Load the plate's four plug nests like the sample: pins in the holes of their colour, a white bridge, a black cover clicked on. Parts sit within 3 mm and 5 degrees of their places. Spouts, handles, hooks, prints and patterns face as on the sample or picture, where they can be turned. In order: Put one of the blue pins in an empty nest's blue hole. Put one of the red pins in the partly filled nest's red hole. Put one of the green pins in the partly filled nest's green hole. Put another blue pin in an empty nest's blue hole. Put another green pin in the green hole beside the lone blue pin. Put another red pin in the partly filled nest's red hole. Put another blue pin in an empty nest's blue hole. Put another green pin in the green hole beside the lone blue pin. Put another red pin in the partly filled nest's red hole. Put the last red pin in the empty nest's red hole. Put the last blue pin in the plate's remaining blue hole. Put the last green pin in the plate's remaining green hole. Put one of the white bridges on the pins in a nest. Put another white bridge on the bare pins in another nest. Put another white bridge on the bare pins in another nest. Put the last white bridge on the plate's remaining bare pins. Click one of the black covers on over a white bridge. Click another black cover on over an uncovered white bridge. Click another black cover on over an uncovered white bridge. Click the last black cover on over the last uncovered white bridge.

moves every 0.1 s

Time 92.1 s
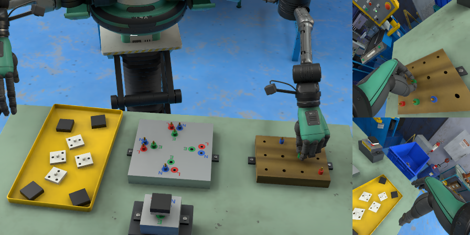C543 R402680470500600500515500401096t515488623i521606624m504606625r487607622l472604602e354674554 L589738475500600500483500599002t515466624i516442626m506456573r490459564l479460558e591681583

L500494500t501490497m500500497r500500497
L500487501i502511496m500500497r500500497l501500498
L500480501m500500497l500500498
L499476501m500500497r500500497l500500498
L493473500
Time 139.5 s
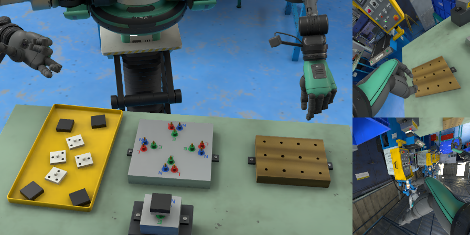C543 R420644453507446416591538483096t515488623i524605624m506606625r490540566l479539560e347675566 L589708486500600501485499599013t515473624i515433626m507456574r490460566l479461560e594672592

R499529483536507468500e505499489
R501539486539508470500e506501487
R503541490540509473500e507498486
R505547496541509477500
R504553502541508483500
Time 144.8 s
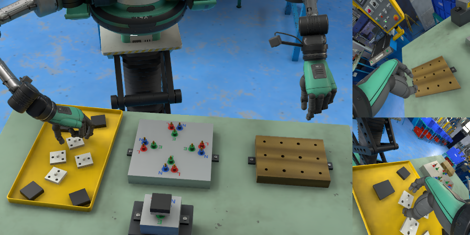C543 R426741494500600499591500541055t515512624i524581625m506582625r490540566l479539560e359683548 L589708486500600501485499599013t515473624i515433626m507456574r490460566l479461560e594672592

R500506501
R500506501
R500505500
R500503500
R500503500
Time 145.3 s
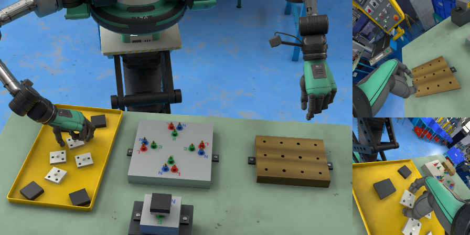C543 R426743494500600499591500541055t515512624i524581625m506582625r490540566l478539560e359683548 L589708486500600501485499599013t515473624i515433626m507456574r490460566l479461560e594672592

R500503500
R500503500
R500504500
R500500500
Ri500501500
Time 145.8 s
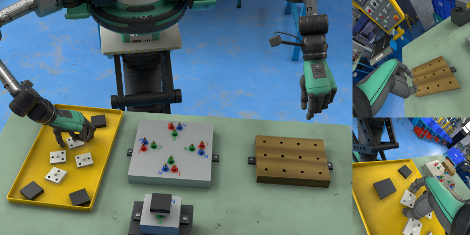C543 R426744494500600499591500541055t515512624i524581625m506581625r490540566l479539560e359684548 L589708486500600501485499599013t515473624i515433626m507456574r490460566l479461560e594672592

Rm500501500
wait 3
Rt500505500i500495500m500496500
hold
Rt500505500i500495500m500495500
Rt500504500i500495500m500495500
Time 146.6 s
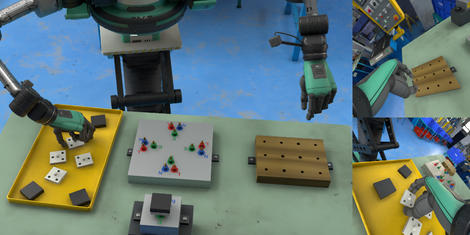C543 R426744494500600499591500541047t515516624i524578625m506578625r490540566l479539560e359684548 L589708486500600501485499599013t515473624i515433626m507456574r490460566l479461560e594672592

Rt500504500i500495500m500496500
R501500500t500504500i500495500m500496500
Rt500499500i500495500m500495500
R500500500t500501500i500499500m501500500
Rt500506499i500498499m500499499r500500498l500500499
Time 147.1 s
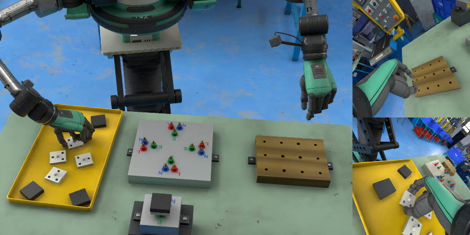C543 R426744494500600499591500541042t515516625i524573626m506573625r490540566l479539560e359684548 L589708486500600501485499599013t515473624i515433626m507456574r490460566l479461560e594672592

Rt500508499r500500497l501500497
R500496500t500508499i500497500m500498500
R500490500m500497500r500500497
R501479500500501500500i499496500r500500497l500500498
R502467500500502500500t501506499l500500498
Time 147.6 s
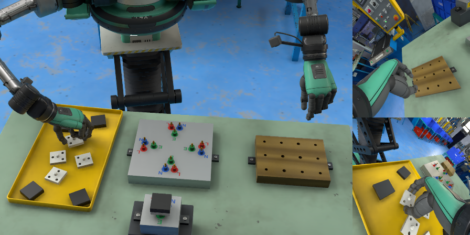C543 R426740494500600499591500541041t515518624i524574626m506574625r490540562l479539556e359683548 L589708486500600501485499599013t515473624i515433626m507456574r490460566l479461560e594672592

R508461501501506501500r500501498l500501498
R516461501501512501500
R522469502501517501500
R524479501500520500500r500501499l500501499
R525490501500521500500e499493501
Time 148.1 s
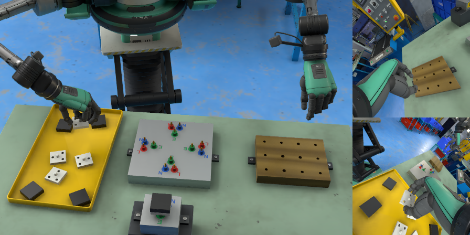C543 R434723494499600500598501519041t515518624i524574626m506574625r490541560l479540554e358679549 L589708486500600501485499599013t515473624i515433626m507456574r490460566l479461560e594672592

R525496501500521500500e499494501
R525498502500520500500e499495501
R525499502499520499500
R525500502499521499500
R525501502500521500500
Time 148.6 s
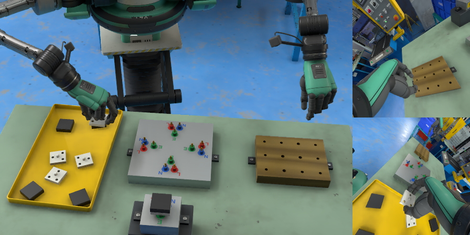C543 R447722495499600500599501483041t515518624i524574626m506574625r490541559l478541554e358676548 L589708486500600501485499599013t515473624i515433626m507456574r490460566l479461560e594672592

R525499502500520500500
R525499501499520500500
R525500502499521500500
R525500502500521500500
R525500502500521500500
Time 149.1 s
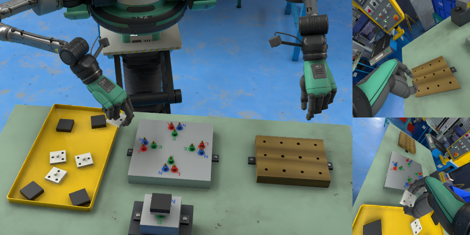C543 R459722496499600500586501449041t515518624i524574626m506574625r490541559l478541554e363674543 L589708486500600501485499599013t515473624i515433626m507456574r490460566l479461560e594672592

R524500501500521500500e516493485
R525499502499521500500e521491483
R525499502499521500500e524491482
R525500502500521500500
R524500501500521500500
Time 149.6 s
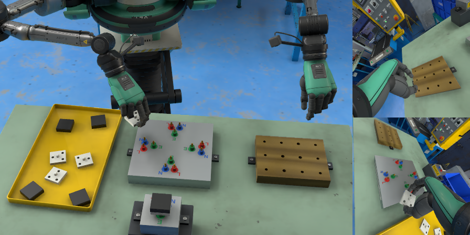C543 R472723496499600500562501422041t515518624i524574626m506574625r490541559l478541554e374671535 L589708486500600501485499599013t515473624i515433626m507456574r490460566l479461560e594672592

R525500501500520500500
R525499501499520500500
R525500502499521500500
R525500502499521500500
R525500502500520500500e540495488
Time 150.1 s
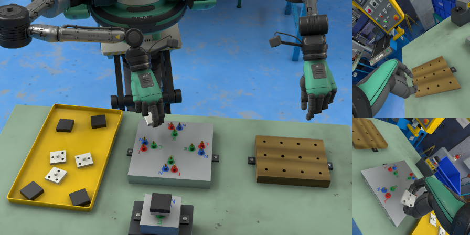C543 R485723497499600500530500405041t515518624i524574626m506574625r490541559l478541554e392669526 L589708486500600501485499599013t515473624i515433626m507456574r490460566l479461560e594672592

R525500501500520500500e542496490
R524502501499521500500e543498492
R525506502499521500500e543502494
R521508502499517500500e536503497
R513511501500511500500e524505499
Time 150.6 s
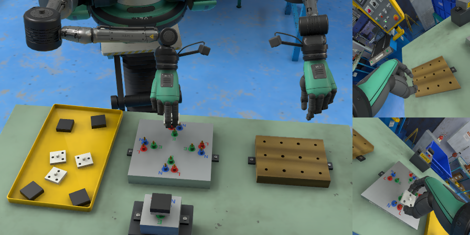C543 R497725498500600500496500400041t515518624i524574626m506574625r490541559l478541554e413669522 L589708486500600501485499599013t515473624i515433626m507456574r490460566l479461560e594673592

R505510501500505500500
R501506501
R500502500
hold
hold
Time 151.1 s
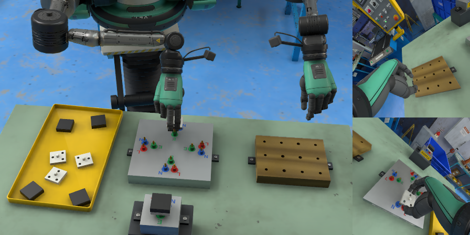C543 R499728498499600500491500400041t515518624i524574626m506574625r490541559l478541554e416670522 L589708486500600501485499599013t515473624i515433626m507456574r490460566l479461560e594672592

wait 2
R500501501
R500503501
R500505502499500499500
R500505503
R499505502
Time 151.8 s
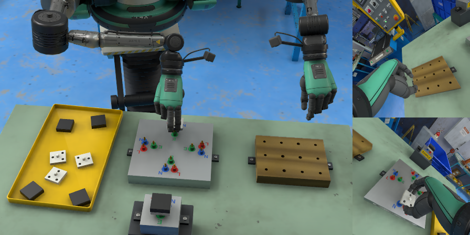C543 R499730499500600500492500400041t515518624i524574626m506574625r490541559l478541554e416671522 L589708486500600501485499599013t515473624i515433626m507456574r490460566l479461560e594672592

R499505501
R499506500
R500506500
R500505500
R500505500
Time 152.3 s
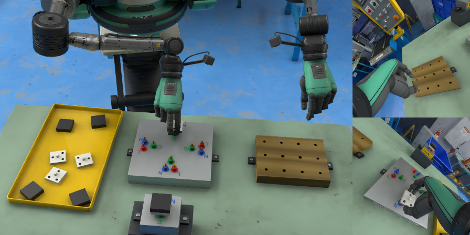C543 R499733499500600500492500400041t515518624i524574626m506574625r490541559l478541554e416673522 L589708486500600501485499599013t515473624i515433626m507456574r490460566l479461560e594672592

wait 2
Rt500505500i500497499
Rt500503500i500498500m500498500
R500499500t500500499i500501500m500501500
R500498500t500499500
R500497500t500499500i500502500m500502500
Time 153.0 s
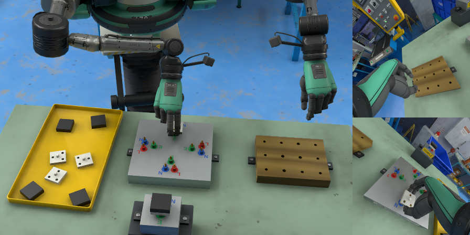C543 R499733499500600500492500400043t515517624i524575626m506575626r490541559l478541554e416673522 L589708486500600501485499599013t515473624i515433626m507456574r490460566l479461560e594672592

R500493501t500498500i500502500m500502500
R499487500t500497500i500504500m500504500
R494478498500499501500t500495500i500507500m500506500r500500502l500500502
R486473495500497501500r500500503e484483502
R472477490500494501500t500498500i500503500r500500504
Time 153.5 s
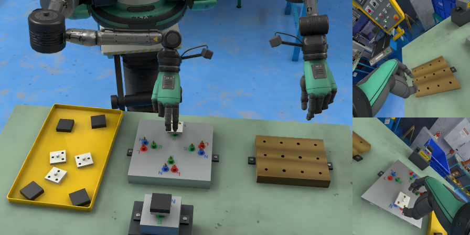C543 R496725498500600499493499400054t515512624i524581626m506581626r490541561l478541555e413669523 L589708486500600501485499599013t515473624i515433626m507456574r490460566l479461560e594672592

R458485485500492500500l500500502
R449493483501491500500
R446497482501490500500r500500502l500500502
R447499482501490500500e444502520
R448500482500490500500e447502524
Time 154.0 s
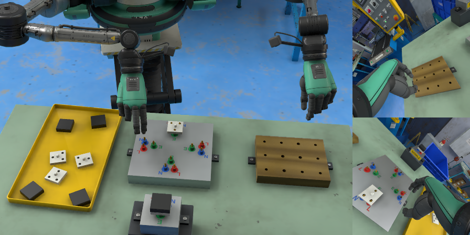C543 R472721489500600500509500400055t515512624i524582626m506582626r490541565l478541558e385668529 L589708486500600501485499599013t515473624i515433626m507456574r490460566l479461560e594672592

R448499482500490500500r500499501l501498502e451504527
R448500482500490500500e455507529
R448501482500490500500l500499501e459507531
R450504483500491500500
R457513485500492500500
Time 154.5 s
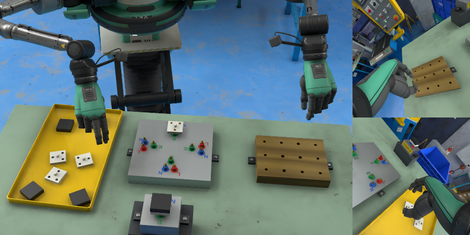C543 R446722480500600499527499404055t515512624i524582626m506582626r490540566l478539559e363671543 L589708486500600501485499599013t515473624i515433626m507456574r490460566l479461560e594672592

R466523488500493500500
R477530492l501500500
R486532495500498500500
R494527498
R498518500
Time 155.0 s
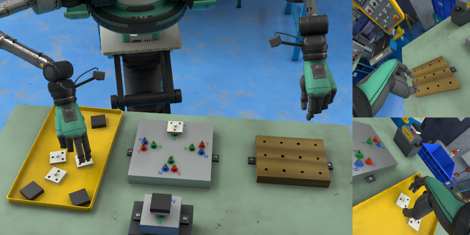C543 R435735476500600500533500406055t515512624i524582626m506582626r490540566l479539559e358677549 L589708486500600501485499599013t515473624i515433626m507456574r490460566l479461560e594672592

R501509501
R501503500
hold
R500500500
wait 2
R500501500
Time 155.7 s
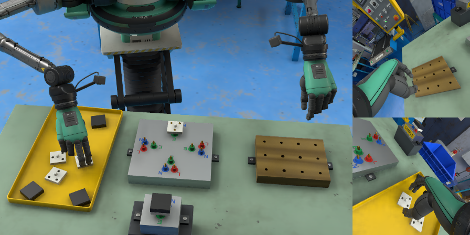C543 R435738476500600499533499406055t515512624i524582626m506582626r490540566l479539559e358678549 L589708486500600501485499599013t515473624i515433626m507456574r490460566l479461560e594672592

R500503500
R499505501500499501500
R499506501
R500506500
R500505500
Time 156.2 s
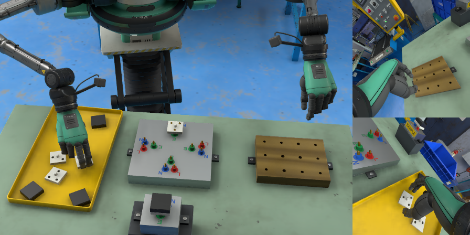C543 R434741476499600499534500406055t515512624i524582626m506582626r490540566l479539559e358679548 L589708486500600501485499599013t515473624i515433626m507456574r490460566l479461560e594672592

R500505500
R500505500
R500505500e502498498
R500504500
R500503500
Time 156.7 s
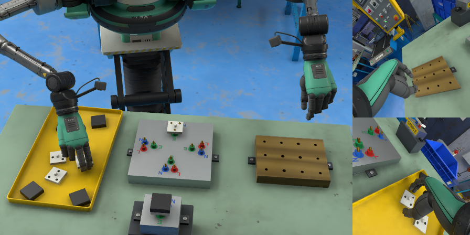C543 R435743476499600499534500406055t515512624i524582626m506582626r490540566l479539559e359678548 L589708486500600501485499599013t515473624i515433626m507456574r490460566l479461560e594672592

R500503500
R499503500
R499504500
R500500500m500501500
hold
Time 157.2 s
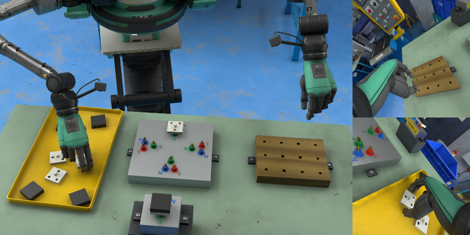C543 R435744476499600499534499406055t515512624i524582626m506581625r490540566l479539559e359679548 L589708486500600501485499599013t515473624i515433626m507456574r490460566l479461560e594672592

hold
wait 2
Ri500501499
R499500500t500504500i500496500m500496500
Rt500505500i500495500m500495500
Rt500505500i500495500m500495500
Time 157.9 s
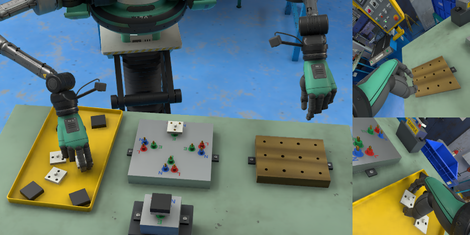C543 R435744476499600499534500406048t515515624i524578625m506578625r490540566l479539559e359679548 L589708486500600501485499599013t515473624i515433626m507456574r490460566l479461560e594672592

Rt500504500i500495500m500495500
Rt500504500i500495500m500495500
Ri500495500m500495500
Rt500499500i500495500m500495500
Rt500503500i500499500m500499500
Rt500507499i500499499m500499499r500500498l500500498
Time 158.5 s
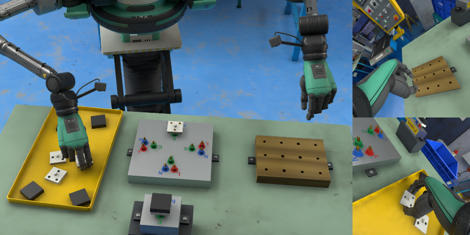C543 R434744476499600499534500406042t515516625i524573626m506573626r490540566l479539559e359679548 L589708486500600501485499599013t515473624i515433626m507456574r490460566l479461560e594672592

Rr500500497
R500498500t501508499i499497500m500497499l500500497
R500493500t501506499r500500497
R501485500r500500497l500500498
R501475501i500496499l500501498
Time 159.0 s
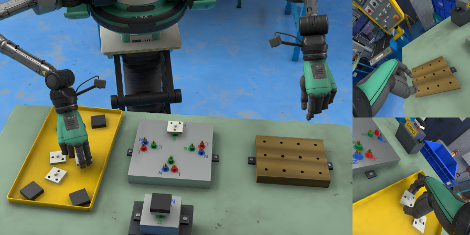C543 R435740476499600499534500406041t515518624i523574626m507574625r491540561l479539555e358678548 L589708486500600501485499599013t515473624i515433626m507456574r490460566l479461560e594672592

R505467501501501500500
R514460502501504500500r499501498l500501498
R526460504500507500500
R539470506500511500500e524485476
R548483508500513500500e535486469
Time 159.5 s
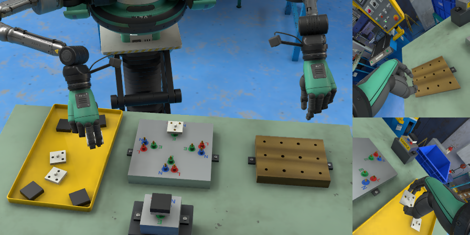C543 R447723478499600500523500403041t515518624i524573625m507573625r490541559l478541553e363673543 L589708486500600501485499599013t515473624i515433626m507456574r490460566l479461560e594672592

R553493508500514500500e543490466
R554499508500514500500e549494467
R553502508500514500500e553496470
R550502508499514500500e554498475
R543508508499512500500e549502481
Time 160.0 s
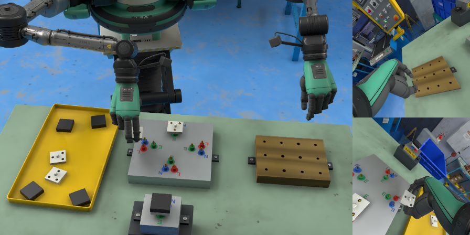C543 R473723482499600500498500400041t515518624i524573625m507573625r490541559l478541553e388669528 L589708486500600501485499599013t515473624i515433626m507456574r490460566l479461560e594672592

R534513506499509500500e540504487
R519515503500505500500
R507513501
R501507500
hold
